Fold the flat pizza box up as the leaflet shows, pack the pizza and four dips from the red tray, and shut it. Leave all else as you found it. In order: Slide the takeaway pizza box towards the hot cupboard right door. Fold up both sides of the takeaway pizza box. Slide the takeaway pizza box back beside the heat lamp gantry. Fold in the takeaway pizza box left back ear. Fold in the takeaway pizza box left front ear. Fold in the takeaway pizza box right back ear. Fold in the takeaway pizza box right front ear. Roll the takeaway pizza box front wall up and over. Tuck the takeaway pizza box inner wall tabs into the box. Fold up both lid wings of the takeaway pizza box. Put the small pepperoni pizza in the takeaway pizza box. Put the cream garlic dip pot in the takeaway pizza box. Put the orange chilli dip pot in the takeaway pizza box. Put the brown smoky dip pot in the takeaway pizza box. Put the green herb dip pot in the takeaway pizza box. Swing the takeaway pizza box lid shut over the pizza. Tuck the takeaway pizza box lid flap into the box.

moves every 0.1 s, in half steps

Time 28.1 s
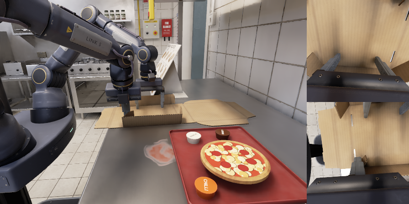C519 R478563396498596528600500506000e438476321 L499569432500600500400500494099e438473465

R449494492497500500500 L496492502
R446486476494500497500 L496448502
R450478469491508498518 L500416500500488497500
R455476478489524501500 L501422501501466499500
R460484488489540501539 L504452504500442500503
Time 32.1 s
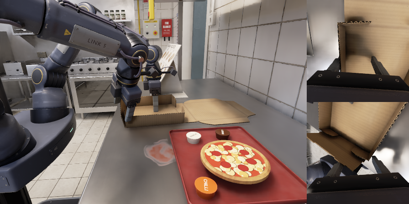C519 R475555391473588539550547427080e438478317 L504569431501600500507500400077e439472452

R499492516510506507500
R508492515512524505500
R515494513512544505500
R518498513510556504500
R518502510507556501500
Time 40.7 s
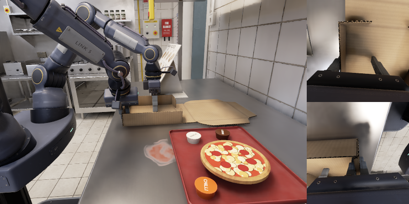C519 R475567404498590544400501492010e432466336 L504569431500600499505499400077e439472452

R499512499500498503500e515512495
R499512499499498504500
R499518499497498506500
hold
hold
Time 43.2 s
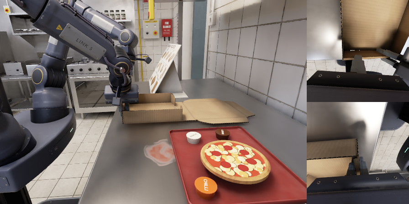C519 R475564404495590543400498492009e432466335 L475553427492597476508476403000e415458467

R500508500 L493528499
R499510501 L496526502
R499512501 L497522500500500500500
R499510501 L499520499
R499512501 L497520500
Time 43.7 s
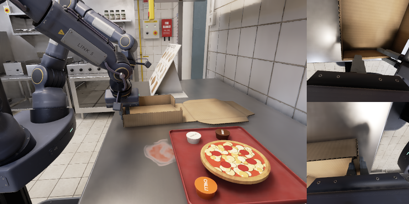C519 R475568404495589545400499491010e433467335 L474557427492596475509476403000e417459467

R499512501 L499522501
hold
L497516503
R497500503 L497498503
R497494503 L497480503
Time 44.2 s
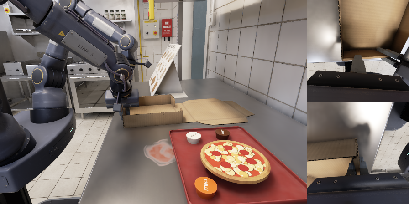C519 R475568404495589544400499491009e434467335 L474556427491596475509476403000e417459467

R497492500 L497476503
R496494499
hold
hold
R497496500499500499500 L540498509505500494514
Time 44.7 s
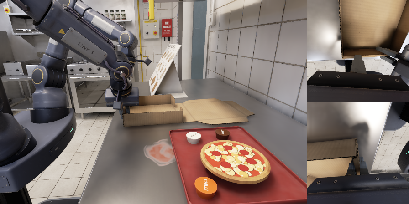C519 R475567404495590544400499492009e433467336 L475554427492597476508476403000e416459467

R497494500500500497500 L586498518509500490534
L620500527513500485500
R497498500 L635500532515500481540
R487498502 L639496531515500481531
R476498503 L641496532515500481537
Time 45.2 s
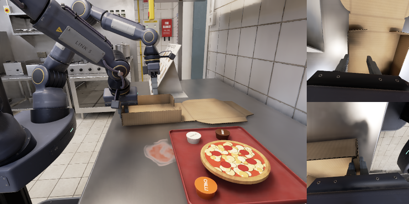C519 R474566405496590544400500492009e432466336 L509553435505599488506487401058e432467461

R462498504501504499500 L642496533517500481500
R452498505500506500500 L642498533516500479523
R458498505500504500500 L626510527515502481500
R469498505500502500500 L606530522512500484500
R483498501 L565560515
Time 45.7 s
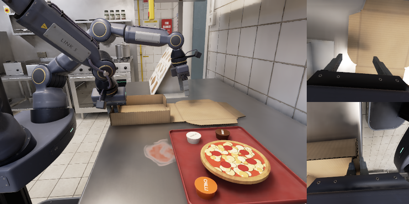C519 R464566406498590544400500495009e426462336 L542558443519598500504499400088e452487453

R493498499 L523580507503500494500
L501566501
R499494501499500501500 L499534499
R503470503499502516500 L499510499
R509442502500502530500 L497506500
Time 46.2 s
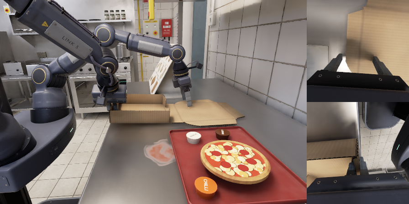C519 R464562406490589544401491496009e426462336 L543569443521598500504499400088e455492453

R521418500498500544500e528518501 L497506500
R531404501496500553500
R547400502496500558500
R555404504496500558500
R564416504496500555500
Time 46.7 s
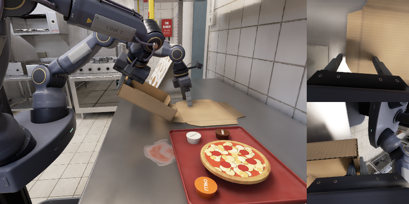C519 R475537406447574542418443496009e440471340 L543569443522597500505499400088e455492453

R563430505496500550500
R548454503498500536500
R531474504498500523500
R514490502
R500502503 L493502499
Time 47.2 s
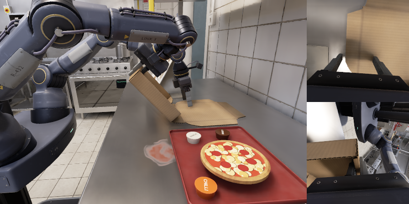C519 R484528406430559541434425496009e454485349 L543569443522598500505499400088e455492453

R477520501499502483500 L493494499499502501500
R453542501501502466500 L494482497495502503500
R438562498500500452500 L496460499490502502500
R435578495501500445500 L496446499487504499500
R440590495502500440500e420442455 L496450499489504498500
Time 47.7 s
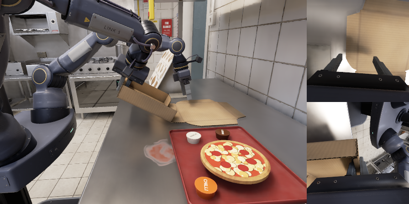C519 R471543406457580542411455496009e438470340 L543561443521597492503492400088e454490456

R449598497501500439500 L496466499490502499500
R462596498501500442500 L499482499
R474586499501500450500 L499494501
R486562498501500463500
R493540499500500476517
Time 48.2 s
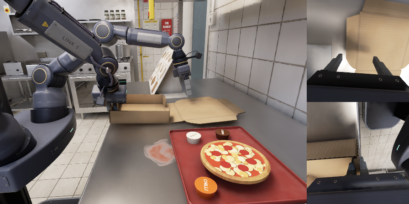C519 R464565406495590543400497496009e426462335 L543557443521597489502488401088e453489458

R497516500501500487500
hold
R500496500
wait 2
R497500500
hold
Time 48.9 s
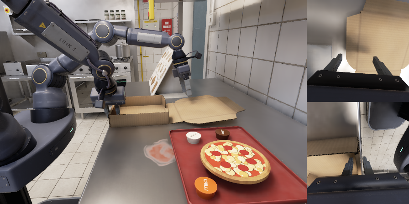C519 R464566406498590544400500496026e425462335 L543558443521597489502488401088e453489458

R497496500497500500509
R497466500487500499500
R497434500474498499516
R515428495470482492500
R543446485474464487516
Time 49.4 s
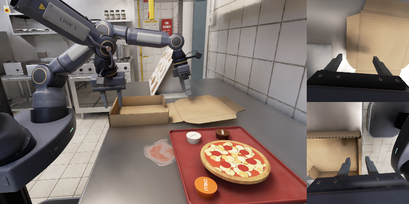C519 R466554405499596528401503487046e419458340 L542557443521597489502488401088e453489458

R571470478479446484500
R588486474485434481503
R593494471488428481500
R593494471489428482504e557536500
R593494474488428481500e557538500
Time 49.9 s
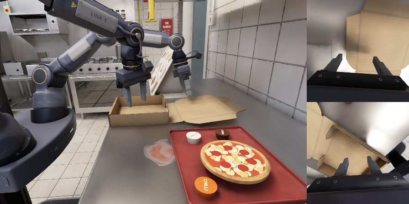C519 R491551398502599515429512431053e431464342 L543558443521597489502488401088e453489458

R598496472489428479503
R596496473489428479500
R599496473489428479504
R598494475489430479500
R599498476490432481500
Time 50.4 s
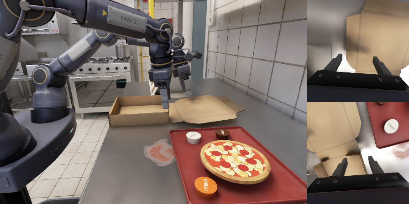C519 R517550391512599510489511401060e444475343 L543558443521597489502488401088e453489458

R607514483496452483500
R613530488506476487500
R604536494511490491500
R590534495511496491500
R552520499
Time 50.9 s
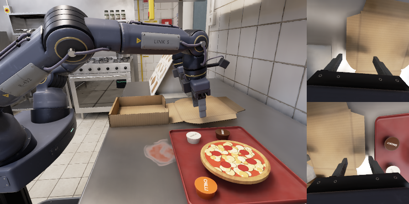C519 R544558388519597518508516402060e459494348 L543558443521597489502488401088e453488458

R518506500
hold
hold
hold
hold
R493516502 L493518502
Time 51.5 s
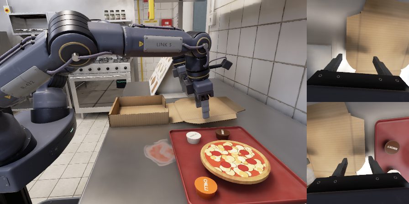C519 R545558389520596518508516402060e461496348 L543558443521597489502488401088e453488458

R487536502 L490536502500502500500
R489548503500502500500 L492546500
R493544507 L496544496
R497528516 L498528485
R498506523496500499500 L499508477503498500500
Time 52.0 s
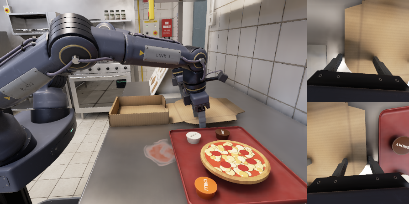C519 R544568390520597517507516402061e461497348 L542568442521597489501488401088e454490458

R497502521487502499500 L499500480511498499500
R498504514479504500500 L501502487516498501500
R498502514474504499500 L499500486516498501500
R498500517474506499500 L499498483517496499500
R497496519477506498500 L499492480514498499500
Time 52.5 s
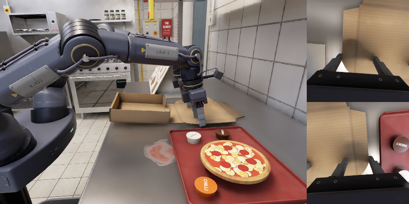C519 R544568392521598497503496400062e462499360 L542568441521598504505503400090e455491450

R497492521484504499492 L499490477511498499493
R496488523501500499500
R494482524517496499478 L496496480500500500488
R493476526528494501500 L496496480
R491480535534492501483e502494459 L497500476496502499490
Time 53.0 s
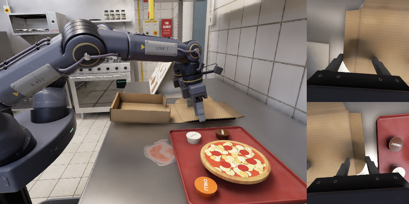C519 R544564392521598497503496400045e461498360 L542567441520597512506511401083e455492446

R492490536528494501500e502502464 L496502480
R491502540524494503500e506510481 L497504479496502502490
R494506537521494503500 L498504485
R496506531523494502500 L497498492497500500493
R495510530524496500500 L497496495499500499500
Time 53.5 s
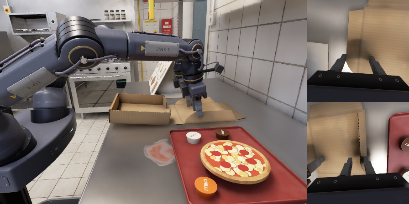C519 R544563398520597516507515401032e462498354 L542567441520597512506511401066e455492446

R493510526521496500500 L497498497499500499494
R493512523516496501500 L497496497499500499500
R494518524511498499500 L497498497500500500500
R494524519507498501500 L496498499
R495524512 L497496500500500500492
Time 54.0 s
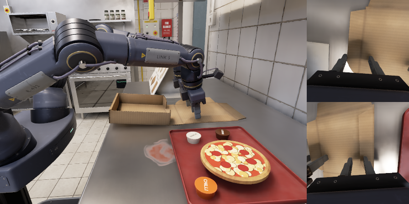C519 R543566402520594527509526404031e463500351 L542568441520597513506512401061e455492446

R496520510 L497488497490502499500
L498480490480504498485
L497478489474506499500
L497480479472508499487
R496520510504500501500 L497482476476506500500
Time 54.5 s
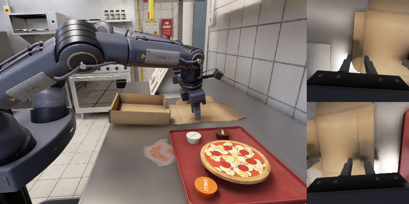C519 R543567402519594526509525404031e463500351 L542564443522598498503497400033e453489454

L498490466480506501500
L496498462480506501500
L498508460477506501500
L500512467477506501500
L499514475479506500500
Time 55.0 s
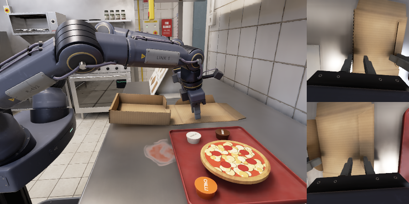C519 R543567402520594527509525404031e463500351 L542563436521596481500481402032e454490458

L497516476484504499500
R495516509 L497520476489502501500
R495506506 L497528476
R496492502 L496534480
R497482495499500501500 L495528482
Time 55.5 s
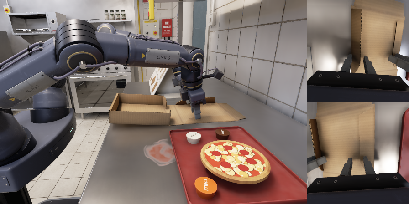C519 R543566402519595526509525404031e463500351 L542567434522594475499475403031e454492460

R498478490492502500500 L493514483
R498482482484504499500 L495492493
R497490476482504500500 L496480499
R499496475484504499500 L496472510503500500500
R496494475489502498510 L497474519511498499500
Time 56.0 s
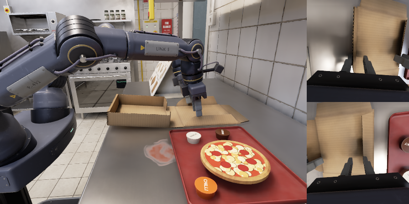C519 R543562397520597514506513401030e461497354 L542565434521595475498475403030e454491460

R481468483490502499500 L498482520517496499500
R457438491492502500521 L498488523520496499500
R421446499492502500500 L497494524516496501500
R387472498490502502512 L497500524513498501497
R365490498492502503500e431420463 L497502516508498500500
